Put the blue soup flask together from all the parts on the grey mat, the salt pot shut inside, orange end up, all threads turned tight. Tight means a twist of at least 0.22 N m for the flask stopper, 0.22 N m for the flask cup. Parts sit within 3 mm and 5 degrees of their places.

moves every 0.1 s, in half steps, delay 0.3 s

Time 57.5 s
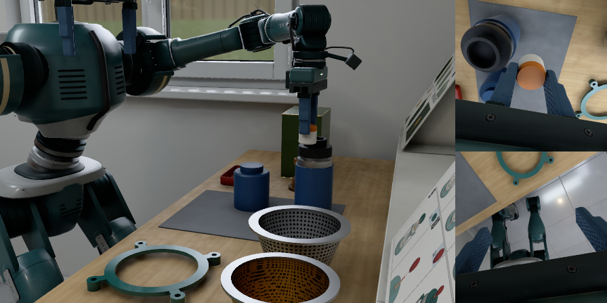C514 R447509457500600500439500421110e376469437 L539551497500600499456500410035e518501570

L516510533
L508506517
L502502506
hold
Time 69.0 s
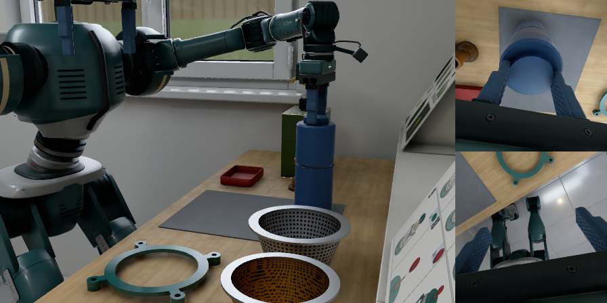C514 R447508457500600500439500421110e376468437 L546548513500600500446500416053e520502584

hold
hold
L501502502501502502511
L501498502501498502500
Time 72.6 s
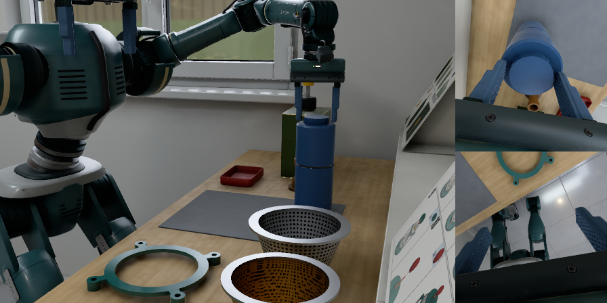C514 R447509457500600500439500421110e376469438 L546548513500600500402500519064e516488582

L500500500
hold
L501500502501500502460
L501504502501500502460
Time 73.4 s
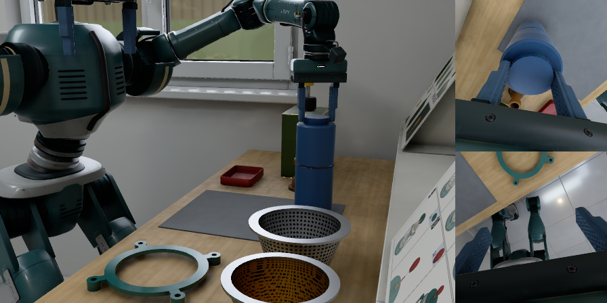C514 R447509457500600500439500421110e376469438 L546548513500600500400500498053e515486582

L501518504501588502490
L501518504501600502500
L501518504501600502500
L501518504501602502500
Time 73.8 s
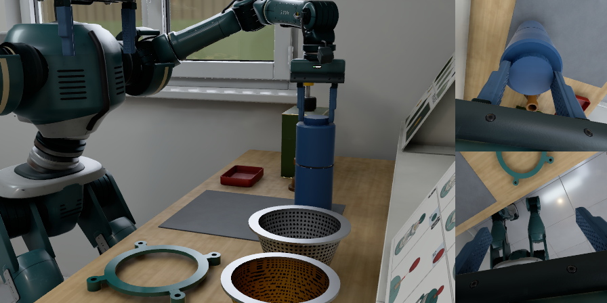C514 R447509457500600500439500421110e376469437 L546548513500600500406500534053e516488582

L501518504501602502500
L501518504501602502500e506512501
L502518503501600502500
L502518503501602502500
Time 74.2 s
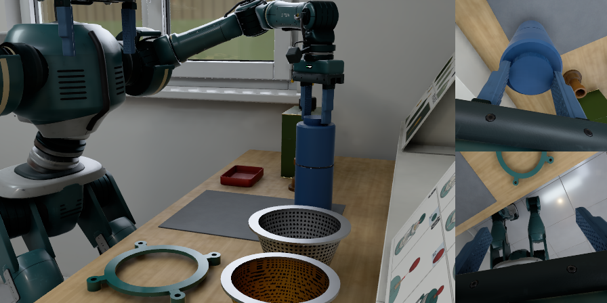C514 R447509457500600500439500421110e376469437 L546548513500600500457500590053e517491583

L502518503501602502500
L502518503501602502500
L502518503501604502500
L502518503500602503500
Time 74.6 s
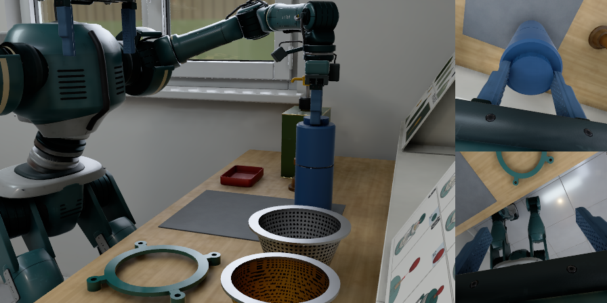C514 R447509457500600500439500421110e376469437 L546549513500600500531500595053e518493583

L502518503500602503500e504510502
L500518503500602503500
L500518503500600503500
L501518502500602503500
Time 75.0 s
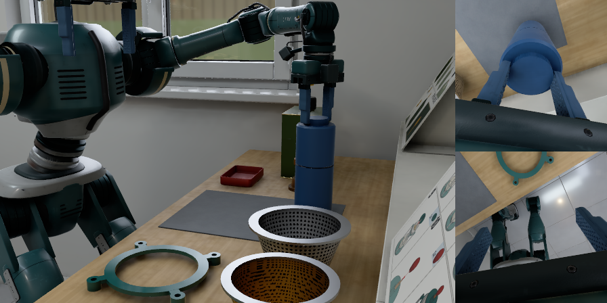C514 R447509457500600500439500421110e376469437 L546549514500600500589500546053e519496584

L500518503500604503500
L500518503500604503500
L500518503501602504500
L500518503502602503500e501510502
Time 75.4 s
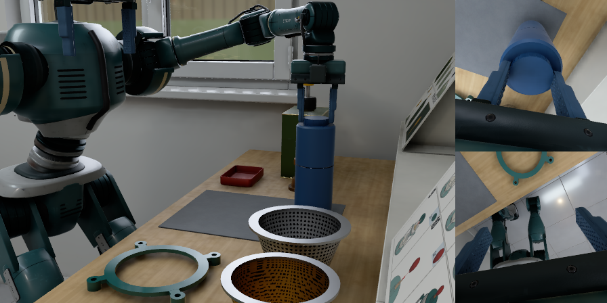C514 R447509457500600500439500421110e376468437 L546549513500600500596500472053e519497584

L500518503500602503500e503508500
L500518503501602504500e503512500
L500518503502604503500e503514500
L500518503501602502500e502514503
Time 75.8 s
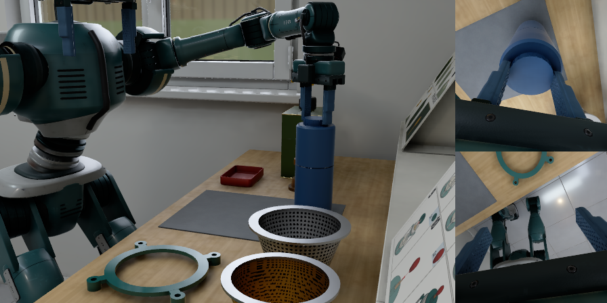C514 R447509457500600500439500421110e376468437 L546549513500600500557500418053e520499584

L501518504501602502500e502512503
L501518504501602502500
L501518504501598502500
L500514503501576502500
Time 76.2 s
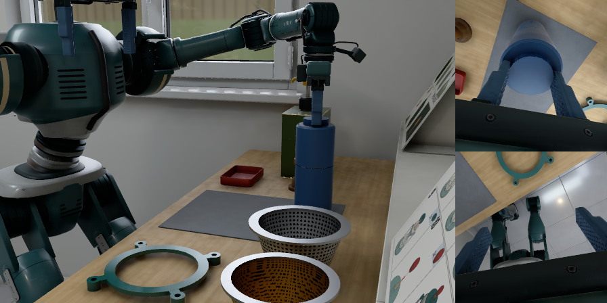C514 R447509457500600500439500421110e376468437 L546549513500600500484500401053e520501584

L500510503501548502500
L500508503501526502500
hold
hold
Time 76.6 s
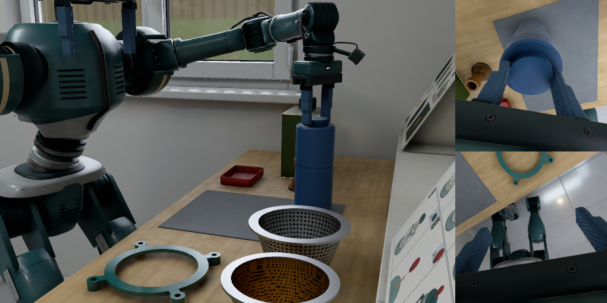C514 R447509457500600500439500421110e376468437 L546549513500600500425500434053e521502584

L501504502501500502511
L501500502501498502500
L500498500500486500500
L499496498499468498500
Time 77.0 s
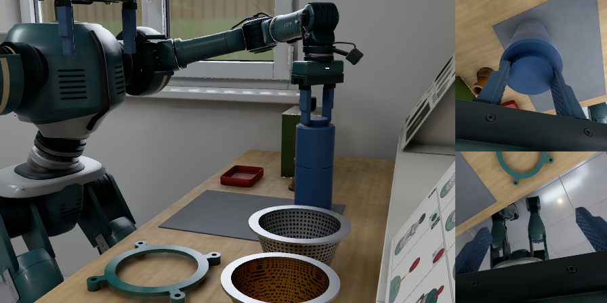C514 R447509457500600500439500421110e376468437 L546549513500600500418500443053e521502584

L500498500499442498500
L500500500500420500500
L500502500498410501500e498490501
L500500500498410501500
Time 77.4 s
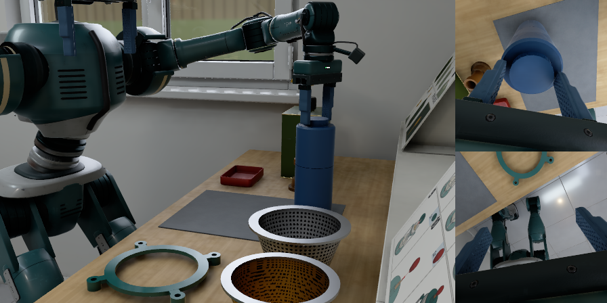C514 R447509457500600500439500421110e376468437 L546549513500600500426500433064e521502584

L500500500500410500500
L500500500500410500500
L500500500500410500500
L500500500500410500500
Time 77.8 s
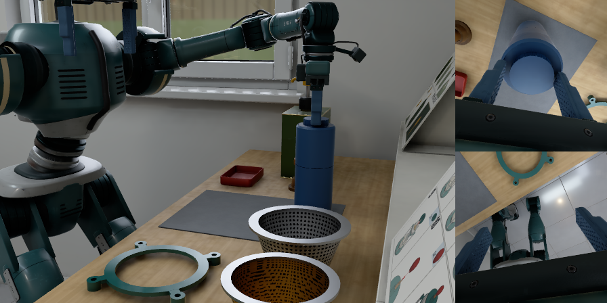C514 R447508457500600500439500421110e376468437 L546549513500600499481499402064e520501585

L500500500498410501500e497488500
L500500500498412501500
L499500498500426500500
L499502498501444502500
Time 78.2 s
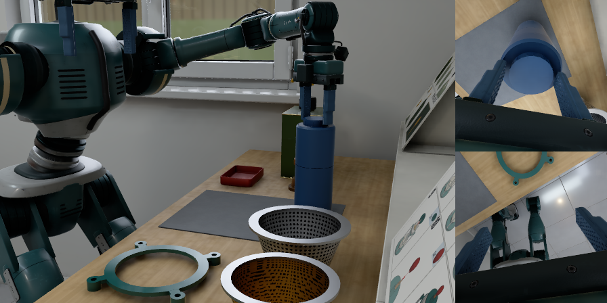C514 R447509457500600500439500421110e376468437 L546549513500600500556499417064e520500584

L500500500500468500500
L501500502500490500500
hold
hold
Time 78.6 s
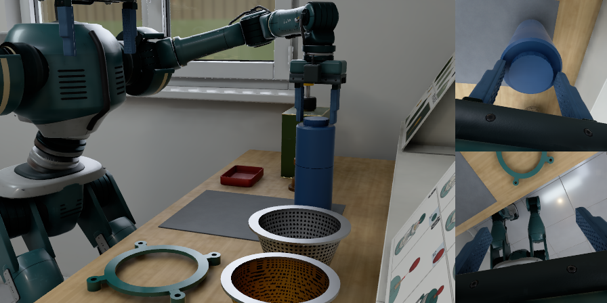C514 R447509457500600500439500421110e376468437 L546549513500600500589500454064e520498584

L499504498500500500460
L497508500500504500460
L497516502502516503460
L498522504505532504460
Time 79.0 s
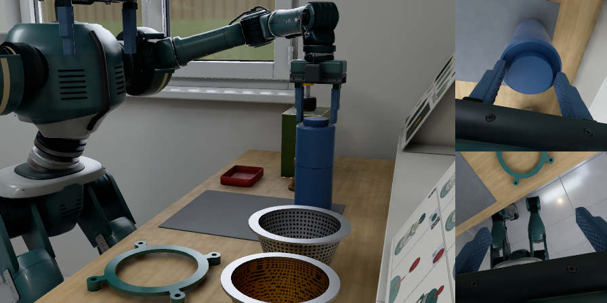C514 R447509457500600500439500421110e376468437 L546549513500600500590500456064e520498584

L498526504505552504490
L499526506504568505490
L499526506504576505490
L498526504505576504500
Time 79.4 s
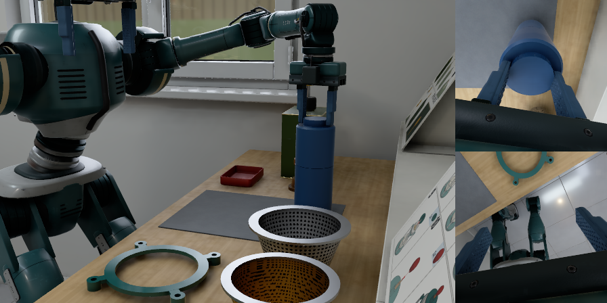C514 R447508457500600500439500421110e376468437 L546550513500600500581500441053e520499584

L498526504504576505500e502508496
L499526506504572505500
L498526504505560504500
L499526506505544504500
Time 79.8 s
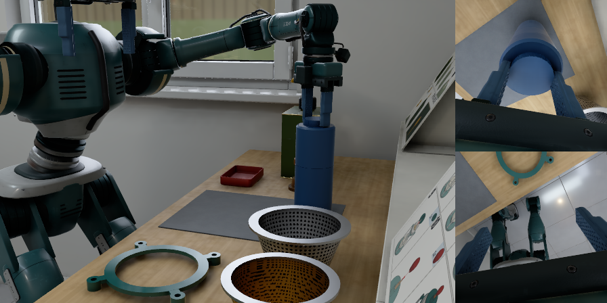C514 R447509457500600500439500421110e376468437 L546550513500600500543500410053e520500584

L499526506505534504500
L499526506505526504500
L499526506505516504500
L499526506505512504500
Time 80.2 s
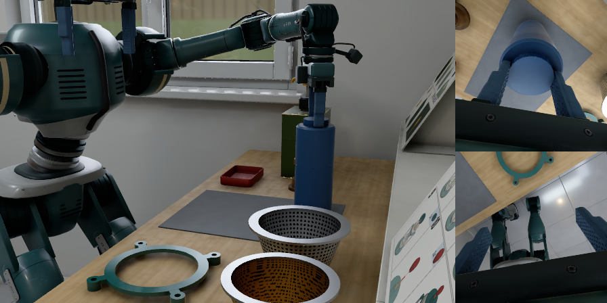C514 R447509457500600500439500421110e376468437 L546550513500600500498500400053e520501584

L503502500500498500500
hold
L502502499500498500500
hold
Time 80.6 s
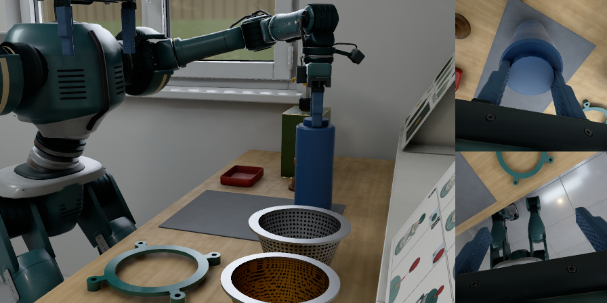C514 R447509457500600500439500421110e376468437 L546550513500600500489500401053e520501584

hold
L502500499500500500540
L502498499500500500540
L500494500500500500540
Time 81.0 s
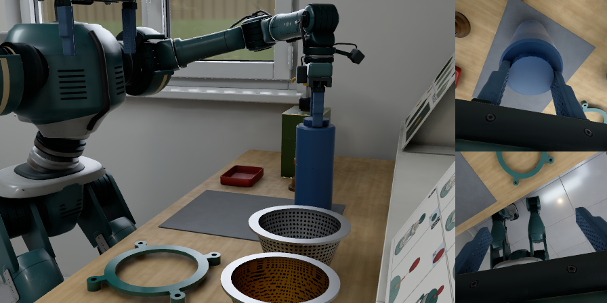C514 R447508457500600500439500421110e376469438 L546550513500600500491500400053e520501584

L498488501500500500540
L495476504500500500536
L489464509
L468456524
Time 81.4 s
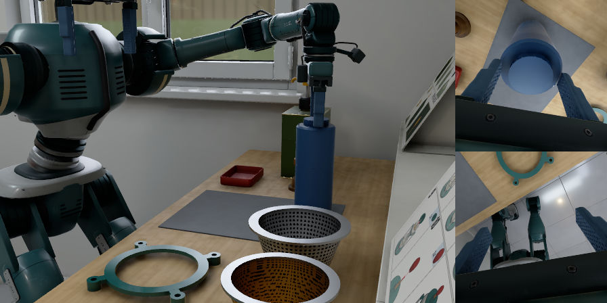C514 R447509457500600500439500421110e376468438 L546549513500600500491500400079e520501584

L447452539
L437458546
L439468545
L451480535
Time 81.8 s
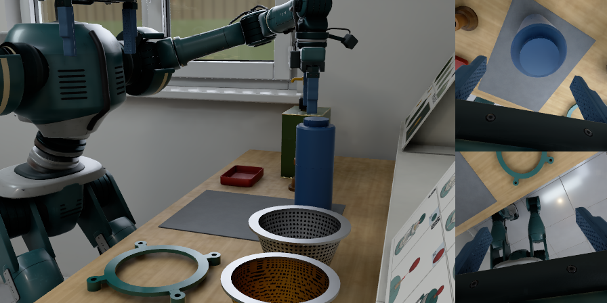C514 R447509457500600500439500421110e376468437 L541541517500600500491500400110e520498587

L468488524
L486494511
L495498504e496492505
hold
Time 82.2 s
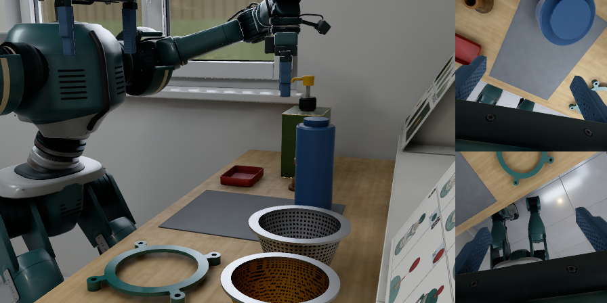C514 R447509457500600500439500421110e376468437 L529534526500600500491500400110e518496598

hold
hold
hold
hold
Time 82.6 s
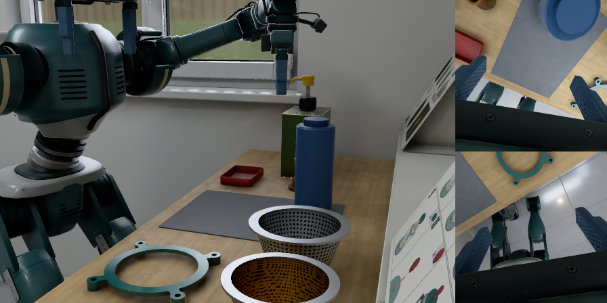C514 R447509457500600500439500421110e376468437 L528533527500600500491500400110e517495600

hold
hold
hold
hold
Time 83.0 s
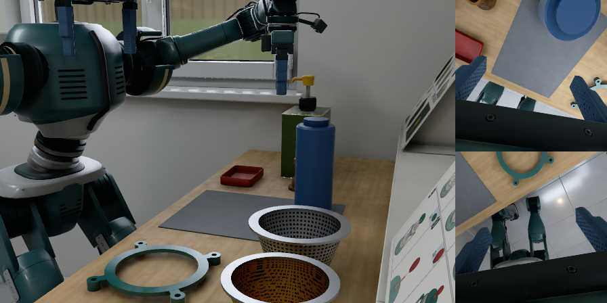C514 R447509457500600500439500421110e376468437 L528534527500600500491500400110e517495600

hold
hold
hold
hold
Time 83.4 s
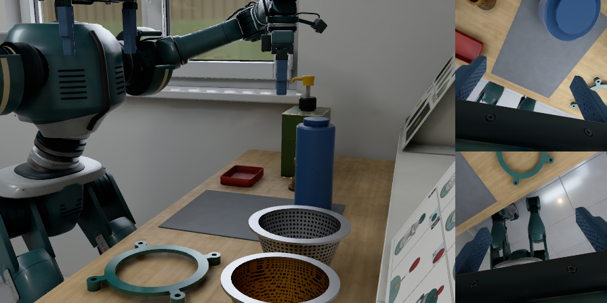C514 R447509457500600500439500421110e376468437 L528534527500600500491500400110e517495600

done
